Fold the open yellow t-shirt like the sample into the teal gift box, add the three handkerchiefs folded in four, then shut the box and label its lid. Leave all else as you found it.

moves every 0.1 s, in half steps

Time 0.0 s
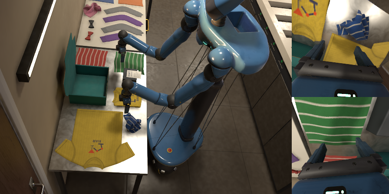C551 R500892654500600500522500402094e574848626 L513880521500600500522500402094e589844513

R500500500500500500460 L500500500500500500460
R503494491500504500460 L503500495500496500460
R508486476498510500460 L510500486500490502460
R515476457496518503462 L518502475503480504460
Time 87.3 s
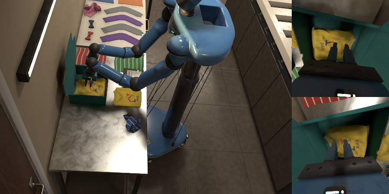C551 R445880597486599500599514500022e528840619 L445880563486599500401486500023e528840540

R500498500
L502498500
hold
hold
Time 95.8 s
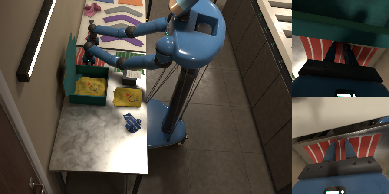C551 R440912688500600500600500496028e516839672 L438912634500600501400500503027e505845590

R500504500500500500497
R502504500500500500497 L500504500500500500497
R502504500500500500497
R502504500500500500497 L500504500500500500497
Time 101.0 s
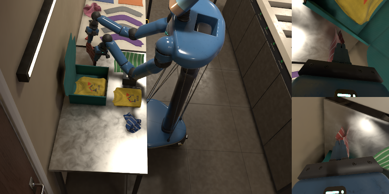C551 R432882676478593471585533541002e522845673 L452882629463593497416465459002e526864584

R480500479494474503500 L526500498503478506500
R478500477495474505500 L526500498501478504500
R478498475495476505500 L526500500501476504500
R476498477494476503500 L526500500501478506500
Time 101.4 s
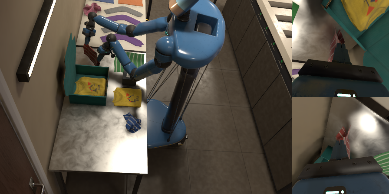C551 R427882671482591463574537555002e516838674 L457882629460591491426463444002e530866584

R479500483496480503500 L522500499501482506500
R486500488498486502500 L518500499501486504500
R495498493
R499498496498498500500
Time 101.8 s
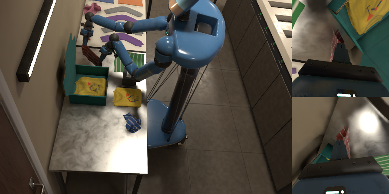C551 R425882668484590460569539561002e512831674 L460882629459590489432461438002e533867585

hold
hold
hold
hold
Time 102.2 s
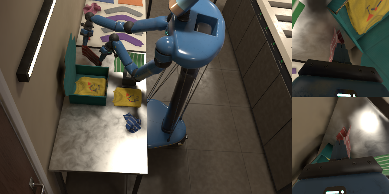C551 R425882668484590460569539561002e512831674 L460882629459590489432461438002e533867585

hold
hold
hold
hold
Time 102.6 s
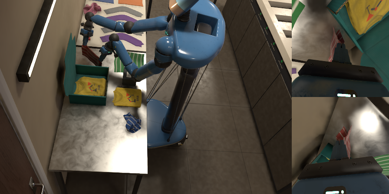C551 R425882668484590460569539561002e512831674 L460882629459590489431461438002e533867585

hold
hold
hold
hold
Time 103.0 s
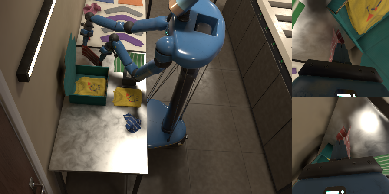C551 R425882668484590460569539561002e512831674 L460882629459590489431461438002e533867585

hold
hold
hold
hold
R498498500 L500500498
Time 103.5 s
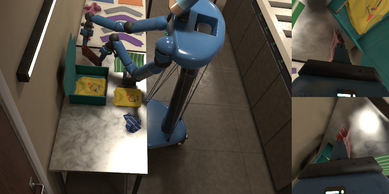C551 R425882668484590460569539561002e512831674 L460882629459590489431461438002e533867585

R496500499 L495502497
R491504497 L491504497
R491506497 L491506497
R494508499502500502500 L494508499
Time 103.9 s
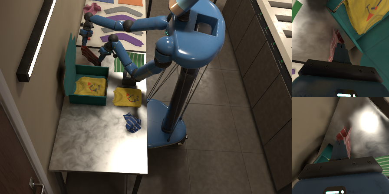C551 R423883668484590460569539561002e510828674 L459883628459590489432461438002e532867584

R501510504 L503510506
R512514510500500502500 L514512512498498500500
R521514521501502504500 L523514519496498499500
R528516524501502504500 L528516522496498499500
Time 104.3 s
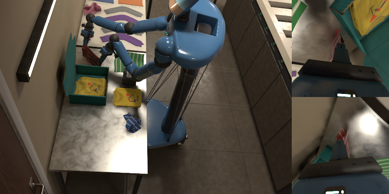C551 R426886671482590461569540561002e513833674 L462886631460590486432460439002e534867585

R528516524 L528516524
R526518522500500502500 L526516522498500498500
R523518521503502504500 L523518521498500498500
R521520519 L521520519498498498500
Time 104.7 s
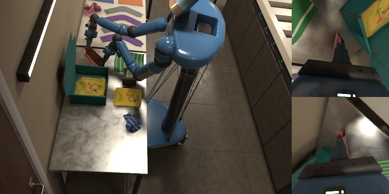C551 R431890676479590462568541561002e520842676 L467890636460590484432460439002e536867587

R521520519500500502500 L523520517498498498500
R521520519500500502500 L521520517498498498500
R521522517502502502500 L521522517
R521522517503502504500 L521522517498500500500
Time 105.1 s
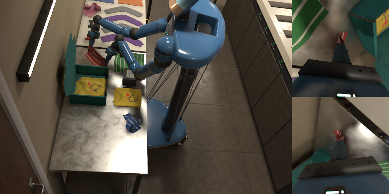C551 R436895680478590463568541560002e524847677 L472895640461591482432459439002e538867588

R519522517 L521522517496500499500
R519522515500500502500 L519520517
R519522515502500502500 L519520515498498498500
R519522515502502502500 L519522515
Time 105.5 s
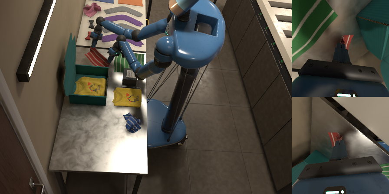C551 R440900684476590464568542561002e529852678 L476900644462590480433458439002e540867590

R517520516 L517522516
R516522514502500502500 L516520514500500498500
R516522514502500502500 L516520514498498498500
R516522514502502502500 L516520514
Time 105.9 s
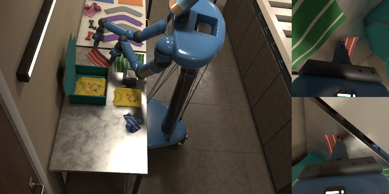C551 R444905687475590466568542561002e532855678 L480905647463590478433458439002e541867592

R514522514 L516522514
R514520512 L516522512500500498500
R512516510500500502500 L511516508
R509512507 L507510507
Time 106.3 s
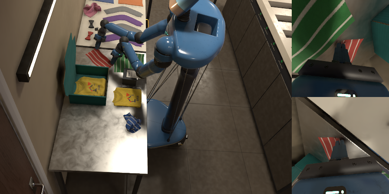C551 R446909690474590466568542560002e535857679 L482909649464591478433458439002e542866593

L505506503
hold
hold
R500500500
R500500500500500500520 L500498500498500500520
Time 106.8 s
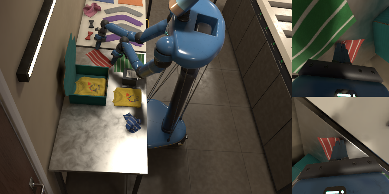C551 R447910690473590466568542560002e536858679 L483910650464591478432458439002e542866593

hold
hold
hold
hold
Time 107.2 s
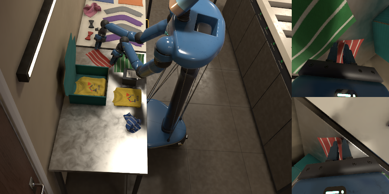C551 R447910690473590466568542560022e536858679 L483910650464590477432458439022e542866593

hold
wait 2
R505498505 L507498503
R512494510502500498500 L511494508502500500500
R516488514 L516488512504500499500
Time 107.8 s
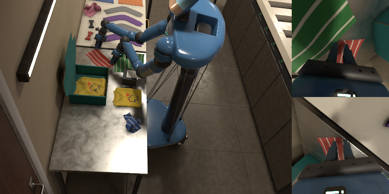C551 R448909691474591467568542560022e536858679 L484909651464591478432458439022e542866594

R516480514499498496500 L516482514504500499500
R509474509499498494500 L511476508506502499500
R503468504501498492500 L505468503508502499500
R500460498500498490500 L500460498510502498500
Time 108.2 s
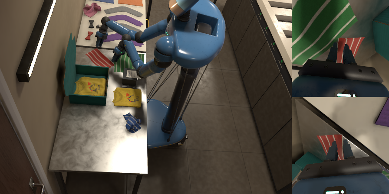C551 R450904693478592467569539561022e535857680 L486904653464592482432461438022e543866593

R497452496498496490500 L495452497510504498500
R495456495498496490500 L495456495508502499500
R495466495499498492500 L497466494506502499500
R498480498 L497482496
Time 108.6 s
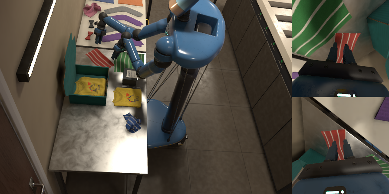C551 R449895692485593465570535562022e530852681 L485894652465593489430466437022e542867592

hold
R500498500
hold
R500500498502502500520 L500500498500500500520
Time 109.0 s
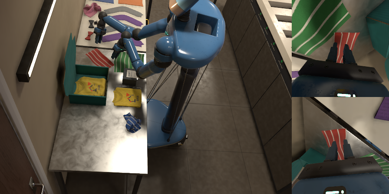C551 R449894692485593465570534562022e530852682 L485894652465593489430466437022e542867592

R503500495502508498500 L493498493500506498500
R507500493501514496500 L486498486500514498500
R510500488501524496500 L479498481499524496500
R512500484501532494500 L472500478497530492500
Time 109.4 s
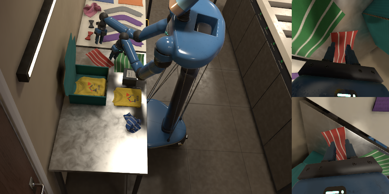C551 R451894690483594469580531552038e532854680 L481894648466594493421468448041e541868590

R514502484501534492500 L468500477497534492500
R514502484501534492500 L469500481499534492500
R513504482501534492500 L471500482499534492500
R513502482501534492500 L470498487499534494500
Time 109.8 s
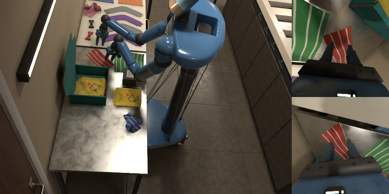C551 R453895686482595474592526529042e536859676 L475894644471596500408473471042e538868586

R514504484503532491500 L470498490497532494500
R513504482503532491500 L470498492497532492500
R513504482501534492500 L472500492499534492500
R512504484501534492500 L473500494499534492500
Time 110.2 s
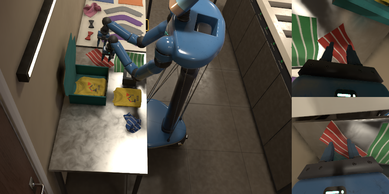C551 R456896683482596480598520505042e540862672 L468894642478597506403478496042e533867585

R514504484503534491500 L471500498497532492500
R513504482503534491500 L472500500497532492500
R513506480501534492500 L471502507499534492500
R513506480501534492500 L470504513499534492500
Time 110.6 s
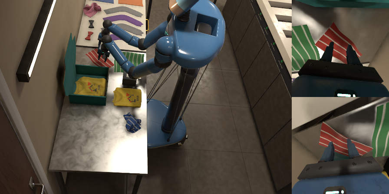C551 R459897679483598486597514479042e542864668 L462894643486599509404484521042e527863587

R513506478501534492500 L467506519497532492500
R514508475501534492500 L466510526497532492500
R514508475501532492500 L466512528499534492500
R514510475501532492500 L468514529499534492500
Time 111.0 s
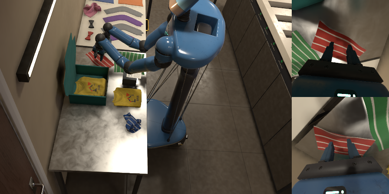C551 R462899674487599491589508455042e544866665 L454897649494599509411491545042e518856592

R513512480500534490500 L472518529499532494500
R511512482500534490500 L476518528499532494500
R508514487503534491500 L483518521497534492500
R507518491503532491500 L488520514497532492500
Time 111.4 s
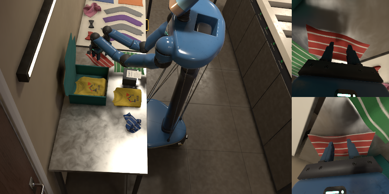C551 R464902670492600495574503433042e545867662 L449902654503600507425497566042e510845598

R505522495499520494500 L495526507499520494500
R502526498497510496500 L498530502499508496500
R502530500 L500532500
R500530500500500498500 L500528500498502500500
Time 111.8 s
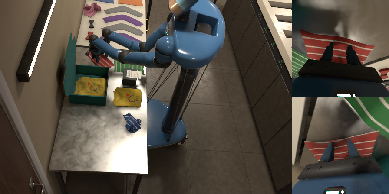C551 R465908670494600495569500428042e545867662 L449908655506600506430500571042e506839600

R500526500 L502524500
R500520500 L500518500
R502514500 L500512500
R500506500 L500508500
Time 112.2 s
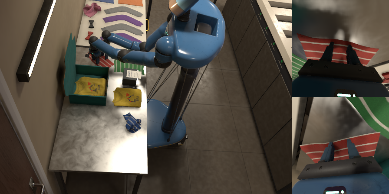C551 R465912670495600495570500428042e546868662 L449912655506600506430500572042e505837601

R500502500
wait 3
R500502500
hold
hold
R500504500498500500497 L500504500500500500497
hold
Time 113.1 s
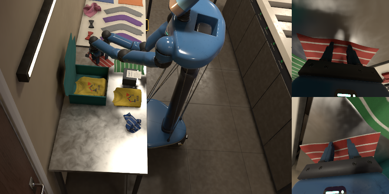C551 R465912670495600494570500428042e546867662 L449912655506600505430500572042e505836601

R500504500500500500500
L500504500502500500497
R500504500500500500497 L500504500502500498497
R500504500500500500497
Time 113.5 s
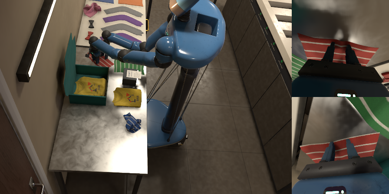C551 R465912670494600494570500428038e546868662 L449912655506600506430500572037e505836601

R500504500500500500497 L500504500500498500497
R500504500500500500497
R500504500500500500497 L502504500500500500497
R500504500500500500497
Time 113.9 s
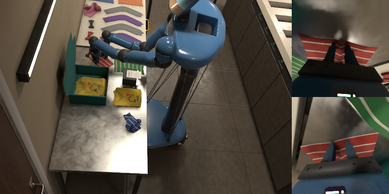C551 R465912669495600494570500428032e546868662 L449912655506600506430500571031e505837601

R500504500500500500497 L500504500500500500497
R498504500500500500497
R498504500500500500497 L500504500500500500497
R500504502500500500497
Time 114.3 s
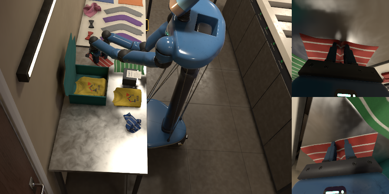C551 R465912669495600495570500428027e546867662 L449912655505600506430500571026e505837601

R500504502500500500497 L500504500500500500497
R500504500500500500497
R500504500500500500497 L500504500500500498497
R500504500500500500497
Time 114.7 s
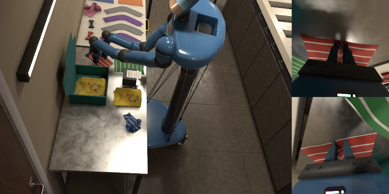C551 R465912669495600495570500428023e546868662 L449912655506600506430500571020e505836601

R498504500500500500497 L500504498500500500497
R498504500500500500497
R500504500500500500497 L500504500500500500497
R500504502500500500497
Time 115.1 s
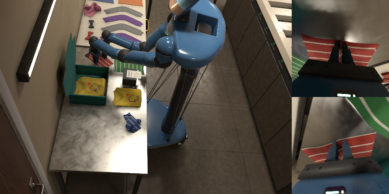C551 R465912669495600495569500428018e546867662 L449912655506600506430500571015e505836601

R500504502500500500497 L502504500500500500497
R500504500500500500497
R500504500500500500497 L500504500500500498497
R498504500500500500497
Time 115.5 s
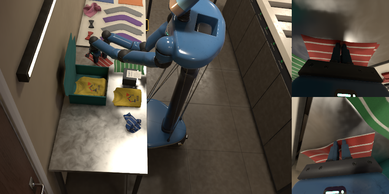C551 R465912669495600495569500428014e546867662 L449912655506600506430500572009e505836601

R498504500500500500497 L500504498500500500497
hold
R500504500500500500497 L500504500500500500497
hold
